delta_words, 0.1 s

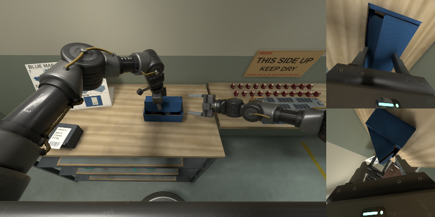R 150 560 469, -82 38 42, 0 74 -67, 80. L -19 584 501, 10 99 13, -1 -13 99, 67. Base. Head 0 52. Camera 713, 0 79 62, 100 0 0

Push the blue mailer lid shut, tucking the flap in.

R right 15 up 25 near 7 tipaway 0 L left 2 down 12 near 4 tipaway 6 close 1 B500500500
